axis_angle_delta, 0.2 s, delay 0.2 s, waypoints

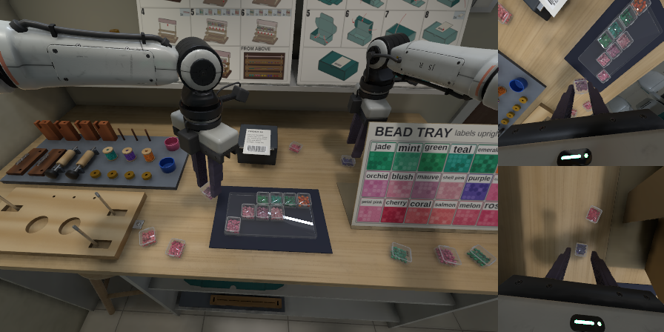R 624 -306 69, -1 -9 -100, -100 9 0, 51. L 448 94 103, -7 6 -100, -63 -77 0, 34. Base. Camera 150 1 482, 69 1 -72, 1 -100 0

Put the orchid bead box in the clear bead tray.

right position: 0.1 0.0 0.0; rotation: -0.73 -0.41 0.54 0.5
left position: -0.8 -4.6 -3.6; rotation: -0.01 -0.01 1.00 32.7; gripper: 2.8
base: 0.0 0.0 0.0
